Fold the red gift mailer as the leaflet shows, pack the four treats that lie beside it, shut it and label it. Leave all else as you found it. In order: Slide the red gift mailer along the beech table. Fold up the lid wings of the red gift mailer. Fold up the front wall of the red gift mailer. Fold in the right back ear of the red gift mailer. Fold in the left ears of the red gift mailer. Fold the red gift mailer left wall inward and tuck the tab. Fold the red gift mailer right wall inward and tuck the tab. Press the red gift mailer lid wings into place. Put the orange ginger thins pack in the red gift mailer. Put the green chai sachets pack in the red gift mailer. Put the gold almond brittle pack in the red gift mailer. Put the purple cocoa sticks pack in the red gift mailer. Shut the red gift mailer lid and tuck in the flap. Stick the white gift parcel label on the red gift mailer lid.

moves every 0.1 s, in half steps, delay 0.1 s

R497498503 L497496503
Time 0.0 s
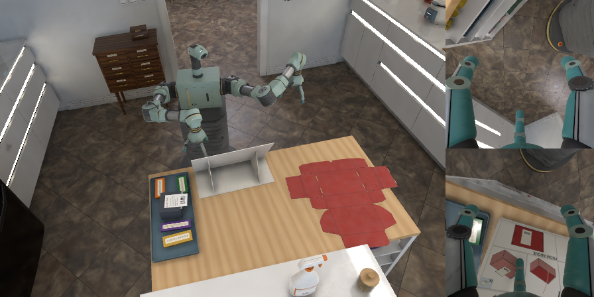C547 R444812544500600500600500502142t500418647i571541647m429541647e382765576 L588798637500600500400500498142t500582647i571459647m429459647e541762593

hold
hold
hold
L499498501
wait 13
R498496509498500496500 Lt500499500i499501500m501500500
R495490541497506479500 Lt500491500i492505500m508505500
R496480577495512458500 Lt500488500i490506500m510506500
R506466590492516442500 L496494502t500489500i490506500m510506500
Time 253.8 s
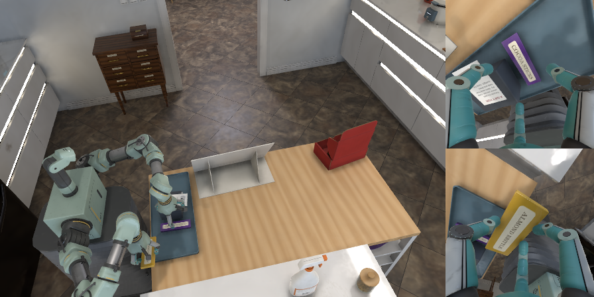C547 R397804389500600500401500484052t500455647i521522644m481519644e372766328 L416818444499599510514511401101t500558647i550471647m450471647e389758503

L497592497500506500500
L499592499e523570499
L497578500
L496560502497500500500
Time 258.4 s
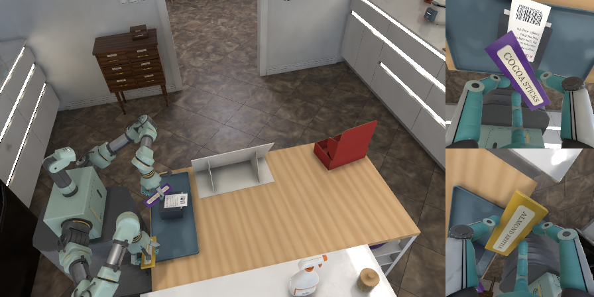C547 R397804389500600501401500484052t500454647i522521644m481519644e372766328 L396803468501600500577499436042t500538647i517483643m483483643e383755534

L433488630500422503500
L432492632500424500500
Rt500524494m500486497 L430492633500424500500
L430494630501424501500
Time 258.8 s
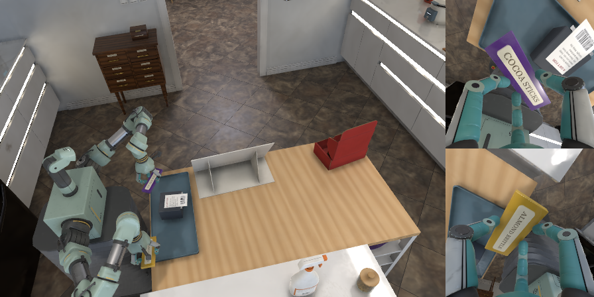C547 R397804390500600500401500484052t500454647i522521644m481519644e372766328 L385802490501600499597499476042t500538647i517483643m483483643e374757555

L433494625501428501500
L452496588501448501500
Rt500525494i493481494m501486497 L473496548
hold
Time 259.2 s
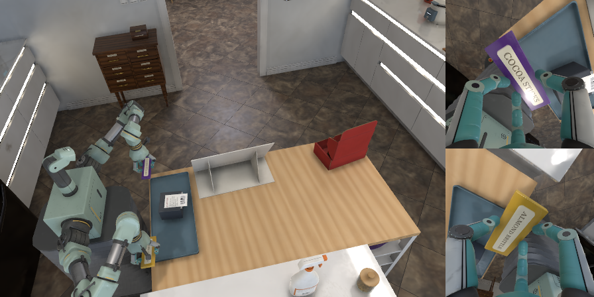C547 R397803390500600500401500484052t500454647i521521644m481519644e372766328 L375801508501600500599500514042t500538647i517483643m483483643e359760573

L499496501501498501500
hold
hold
L497498500 B499501498
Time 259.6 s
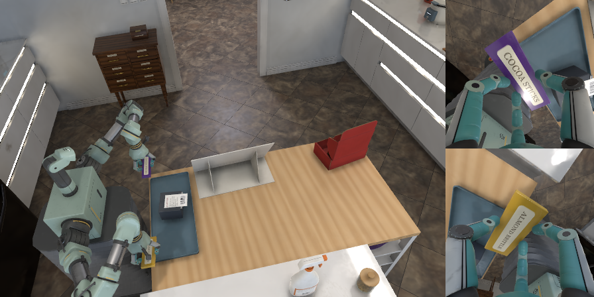C547 R397804389500600500401500484052t500454647i521521644m481519644e372766328 L375801509500600500599500516042t500538647i517483643m483483643e357760574

B497505493
B494511486
B490517478
B487523471
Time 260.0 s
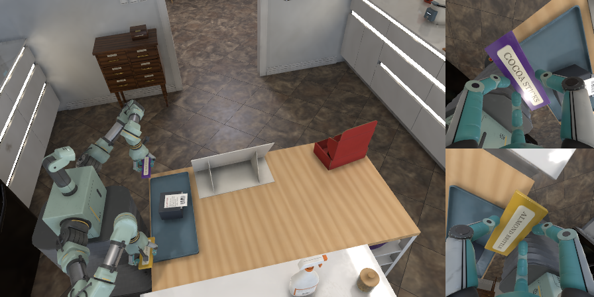C547 R394804389500600501401500487052t500454647i521521644m481519644e368766328 L375801509500600501599500513042t500538647i517483643m483483643e358760575

B484530463
B481536456
B478540449
B476545444
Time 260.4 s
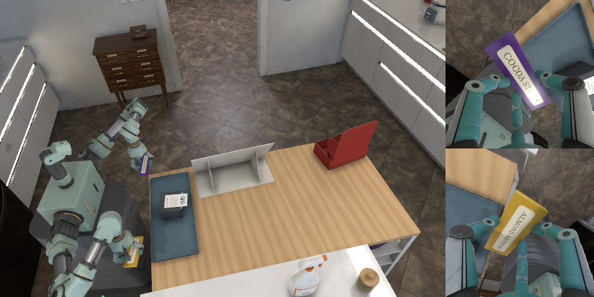C547 R377804392500600500400500498052t500454647i521521644m481519644e348766333 L372801513500600500600500502042t500538647i517483643m483483643e362760579

B474550438
Ri494481494m500486498 B472554432
B471558427
B469561424
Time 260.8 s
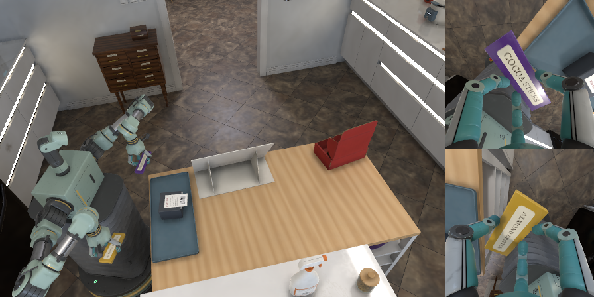C547 R352804398500600501401500516052t500454647i521521644m480518644e314766345 L369801518500600500599500484042t500538647i517483643m483483643e371760586

B468564421
B467566418
B466568416
B466569415
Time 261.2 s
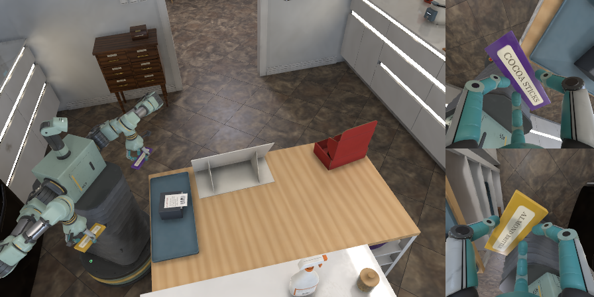C547 R323804413500600500408500538052t500454647i521521644m480518644e274766370 L366801527500600500592500462042t500538647i517483643m483483643e383760591

B466570414
B466569414
B466568415
B467567417
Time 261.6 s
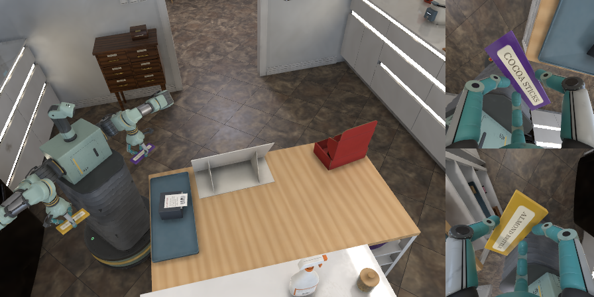C547 R296804437500600500420500559052t500454647i521521644m480518644e238766406 L366801536500600500580500440042t500538647i517483643m483483643e398760594

B467565419
B468562423
B470559427
B472556431
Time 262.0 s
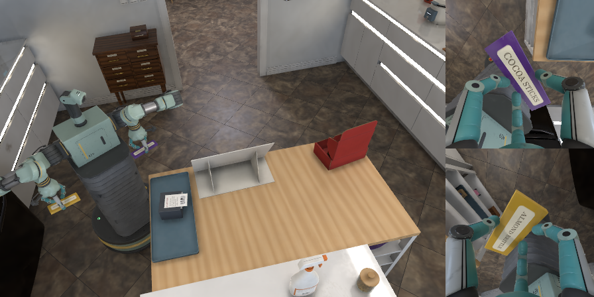C547 R277804464500600500435500576052t500454647i521521644m480518644e213766447 L367801544500600500565500424042t500538647i517483643m483483643e412760593

Ri495480495m499486498 B474552435
B475547441
B478542447
B480537454
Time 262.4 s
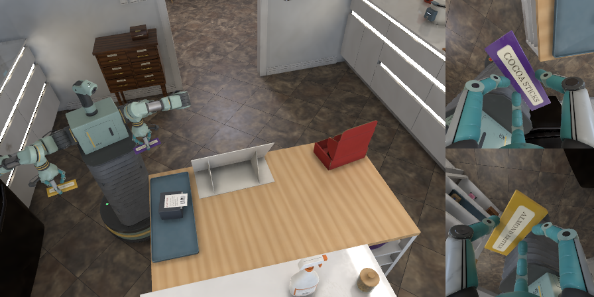C547 R267804487500600500450500587052t500454647i521520644m480518644e201766484 L370801550500600500550500413042t500538647i517483643m483483643e423760591

B483531460
B486525468
B489519475
B492514483
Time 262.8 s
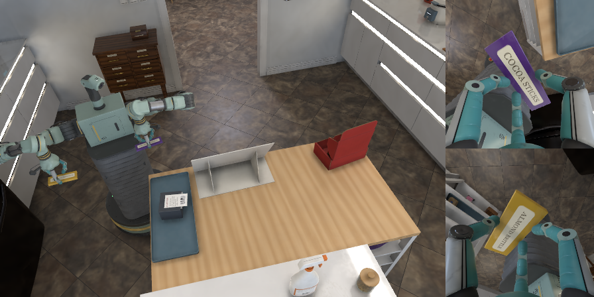C547 R263803502500600500460500591052t500454647i521520644m480518644e196766509 L372801554500600500540500409042t500538647i517483643m483483643e430760588

B496507491
hold
hold
hold
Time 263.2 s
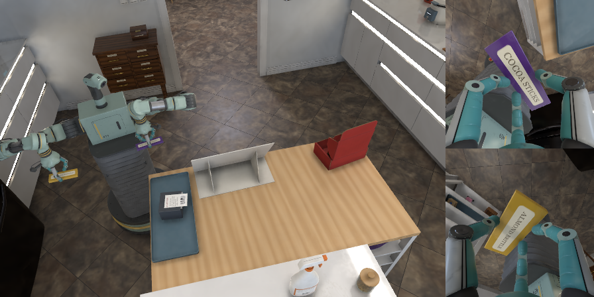C547 R262804506500600500462500592052t500454647i521520644m480518644e196766515 L373801554500600500538500408042t500538647i517483643m483483643e432760587

hold
hold
hold
hold
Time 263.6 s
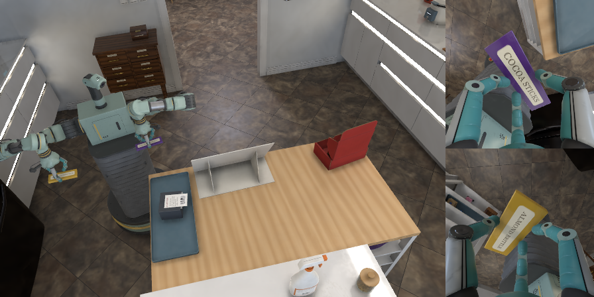C547 R262804505500600500462500592052t500454647i521520644m480518644e195766515 L373801554500600500538500408042t500538647i517483643m483483643e432760587

hold
hold
Ri496479494m498487498 B500502500
B501505500
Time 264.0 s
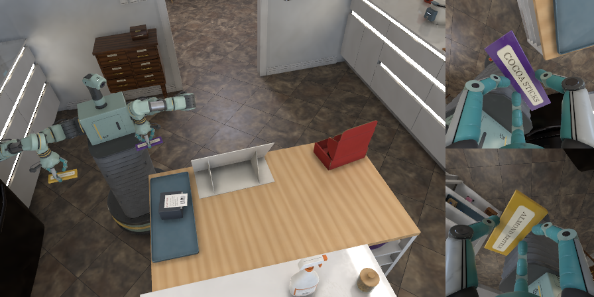C547 R262804505500600500462500592052t500454647i521520644m480518644e195766515 L373801554500600500538500408042t500538647i517483643m483483643e432760587

B502510500
B503514500
Rt500527493i495479494m499486498 B504519500
B504523499
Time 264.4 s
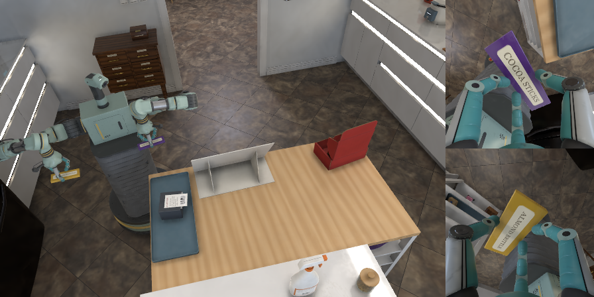C547 R266804506501600500462500592052t500454647i521520644m480518644e199766516 L377801555500600500538500408042t500538647i517483643m483483643e435760588

B505527499
B506530500
B507534500
B507538499
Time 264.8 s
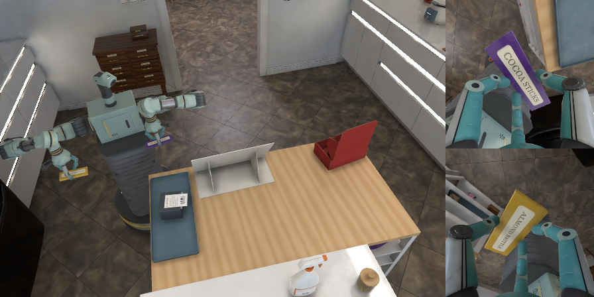C547 R277804509500600500462500592052t500454647i521520644m480518644e210766518 L388801557500600500538500408042t500538647i517483643m483483643e446760590

B508542499
B508546500
B509549500
B510552499
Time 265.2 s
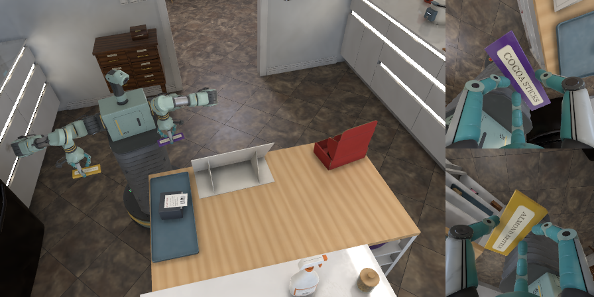C547 R294804512501600500462500592052t500454647i521520644m480518644e226766522 L406801561500600500538500408042t500538647i517483643m483483643e462760593

B511555499
B511559499
B512561499
B512564499
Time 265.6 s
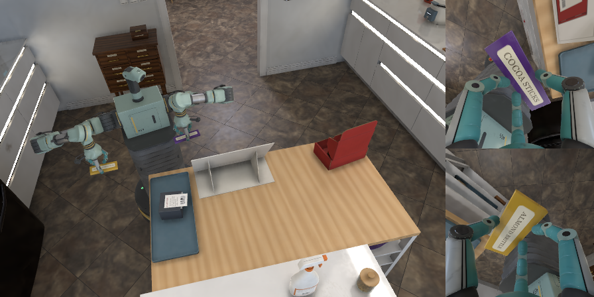C547 R317804517501600500462500593052t500454647i521520644m480518644e248766526 L428801565500600500538500407042t500538647i517483643m483483643e485760597

B512566499
B513569499
B514570499
B514572499
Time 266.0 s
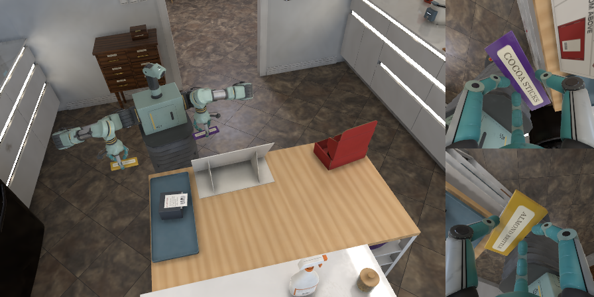C547 R344804522501600500462500593052t500454647i521520644m480518644e275766532 L456801570500600500537500407042t500538647i517483643m483483643e512760602

B514574499
B514576499
B514577499
B515577499
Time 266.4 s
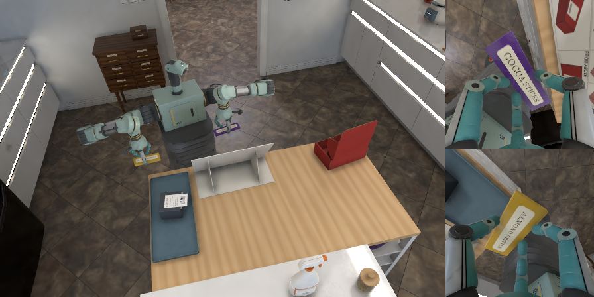C547 R375804528500600500463500593052t500454647i521520644m480518644e305766538 L486801576500600500537500407042t500538647i517483643m483483643e542760607

B515578499
Rm498486498 B515579499
B515579499
B515579499
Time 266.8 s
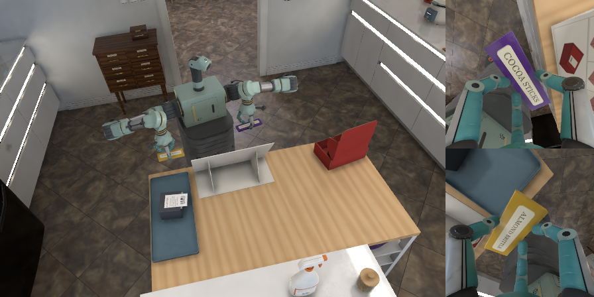C547 R407804534500600500463500593052t500454647i521520644m480518644e337766545 L518801582500600500537500407042t500538647i517483643m483483643e574760613

B515579499
B515579499
B515578499
B515577499
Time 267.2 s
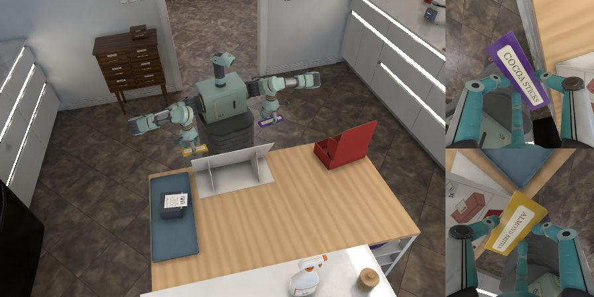C547 R439804541500600500463500593052t500454647i521520644m480518644e369766551 L551801588500600500537500407042t500538647i517483643m483483643e606760619

B514576499
B514575499
B514573499
B514572499
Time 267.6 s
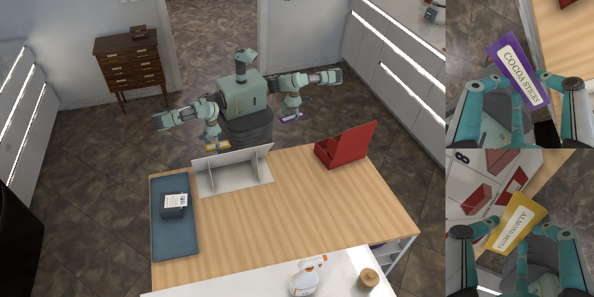C547 R470804547500600500464500593052t500454647i521520644m480518644e400766557 L582801593500600500536500407042t500538647i517483643m483483643e638760624

B513570499
B513567499
B512565499
B512563499
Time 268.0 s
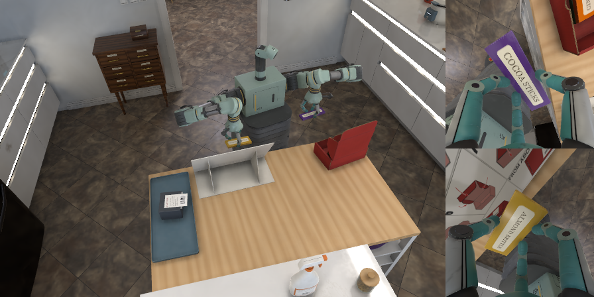C547 R498803552500600500464500593052t500454647i521520644m480518644e429766562 L610801598500600500536500407042t500538647i517483643m483483643e666760629

B511560499
B511556499
B510554499
B510551499
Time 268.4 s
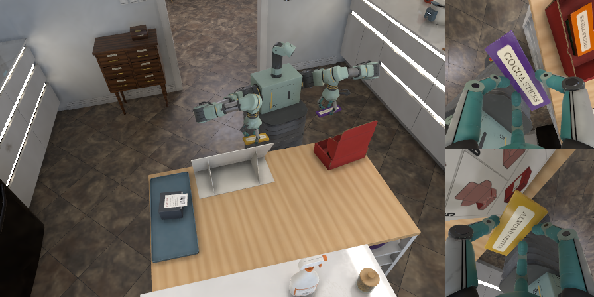C547 R522803556500600500464500593052t500454647i521520644m480518644e453766567 L635801602500600500536500407042t500538647i517483643m483483643e691760633

B509547500
B509544500
B508540499
B507537499
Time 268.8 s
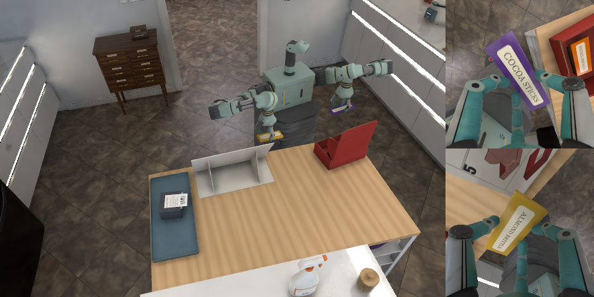C547 R541804560500600500464500593052t500454647i521520644m480518644e473766571 L654801605500600500536500407042t500538647i517483643m483483643e711760636

B506532500
B505529500
Rm497485499 B504525499
B504521499
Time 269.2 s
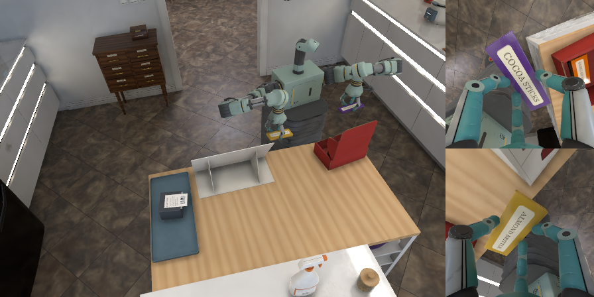C547 R554804562500600500464500593052t500454647i521520644m480518644e487766573 L667801608500600500536500407042t500538647i517483643m483483643e725760638

B503516500
B502512500
Ri496480495 B502508500
hold
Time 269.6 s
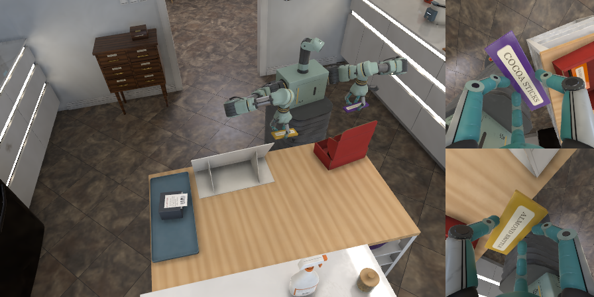C547 R561804563500600500464500593052t500454647i521520644m479518645e494766575 L673801609500600500535500406042t500538647i517483643m483483643e732760640

hold
Rt500526493i497480495m499486497
hold
hold
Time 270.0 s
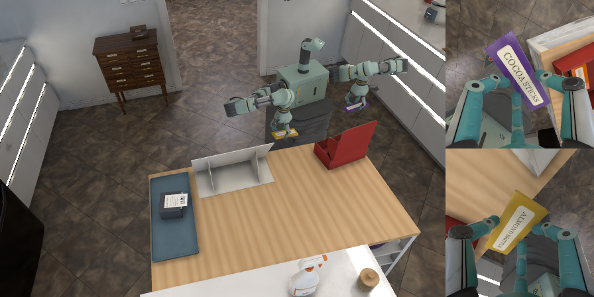C547 R561804563500600500464500593053t500454647i521520644m479518645e495766575 L673801608500600500535500407042t500538647i517483643m483483643e733760639

hold
R544502507501500499500t500527493i495480495m501486497
R586508512501500496500
R621512516502500494500
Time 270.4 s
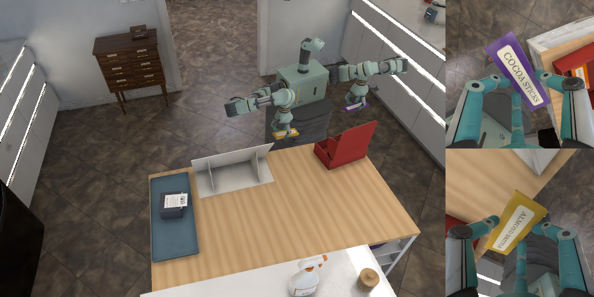C547 R564804563501600500465500594053t500453647i522520644m479517644e496766574 L673801609500600500535500407042t500538647i517483643m483483643e733760639

R633514519502500494500
R633514519502500494500
R633514519501500493500
R630514519502500491500
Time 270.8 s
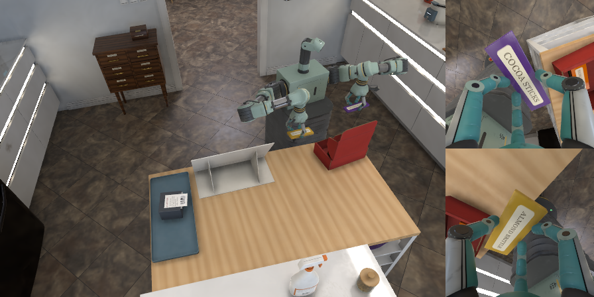C547 R585807566503600502464500593053t500453647i522520644m479517644e513765563 L673801608500600500535500407042t500538647i517483643m483483643e733760639

R631514517502502491500
R631514517502502491500
R631514517
R631514517501500493500
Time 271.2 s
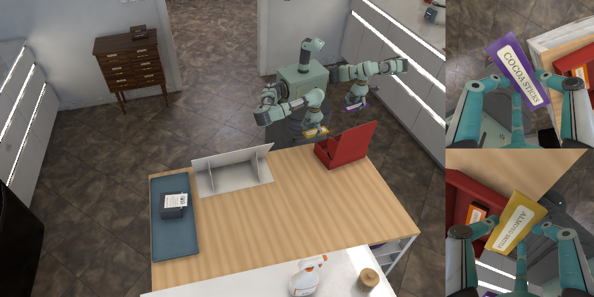C547 R607809568507600503465500594053t500453647i522520644m479518644e534765554 L673801608500600500535500407042t500538647i517483643m483483643e733760639

R630514513501500493500
R624514492504500493500
R615512466
R592516432501500496500
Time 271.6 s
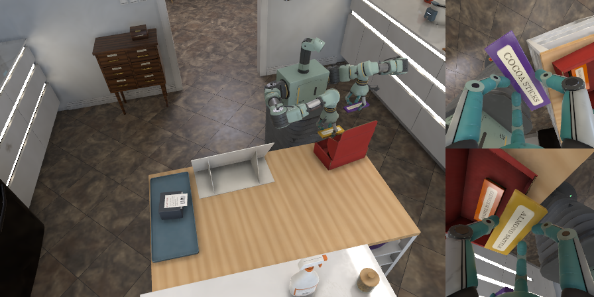C547 R629812569510599504465500594053t500453647i522520644m479518644e554767551 L674801609500600500535500407042t500538647i517483643m483483643e733760639

R568522411m502486497
R539548422
R519570448
R504584477
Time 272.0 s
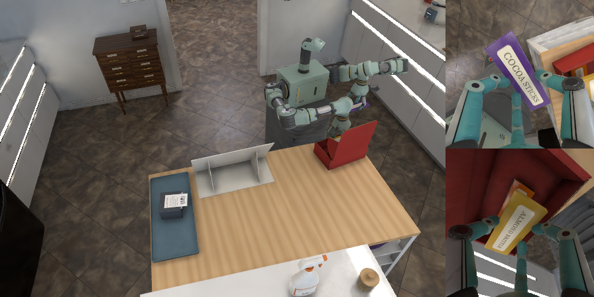C547 R641818556511599505465499594053t500453647i522520644m479518644e565769551 L674801608500600500535500407042t500538647i517483643m483483643e733760639

R499578492
R497562500
R496544502
R496524502
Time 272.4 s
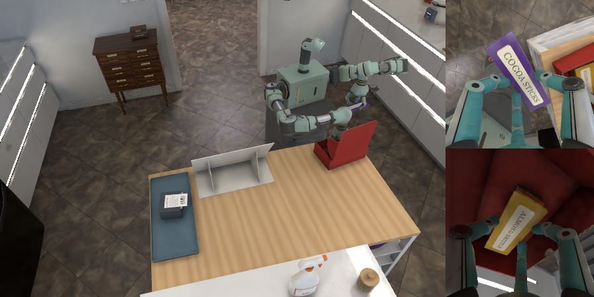C547 R642831554511599505465500594053t500453647i522520644m479518644e565778549 L674801609500600500535500406042t500538647i517483643m483483643e733760639

hold
hold
Ri495479494m503487496
hold
hold
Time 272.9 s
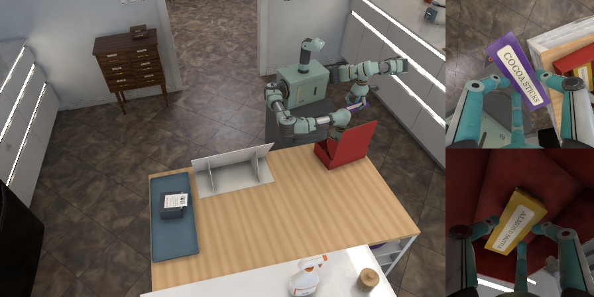C547 R642833554512599504465500594053t500453647i522519645m479518644e565780549 L674801609500600500535500407042t500538647i517483643m483483643e733760640

hold
hold
R494498500
hold
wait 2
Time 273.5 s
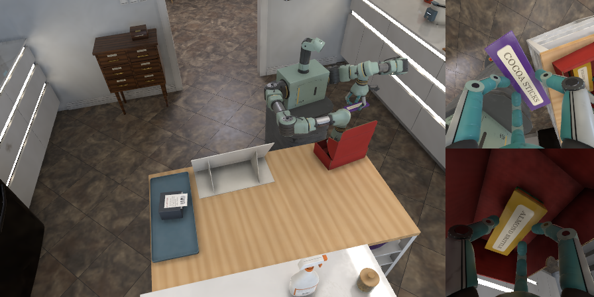C547 R641833554512599504465500594053t500453647i522519645m479518644e564780549 L674801609500600500535500407042t500538647i517483643m483483643e733760639

hold
Rt500514498i496492498m502495499
Rt500501500i499500500m501500500
Rt500498500i501501500m499501500
Rt500497500i503500500m497501500
Rt500497500i504500500m496502500
Rt500493500i513504501m487505501
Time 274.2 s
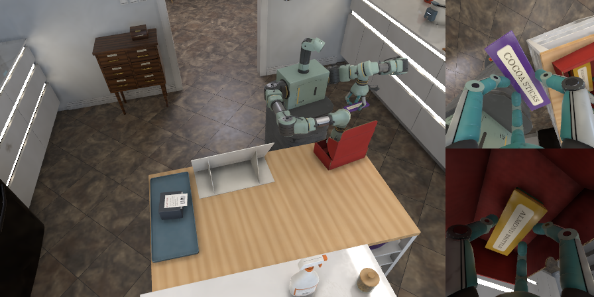C547 R641833554512599504465500594058t500450647i523521645m478519644e564780549 L674801609500600500535500407042t500538647i517483643m483483643e733760639

Rt500485500i527511501m476510502
Rt500488500i524509501m477509502
Rt500496499i516505500m484506501
Rt500503499m492503500
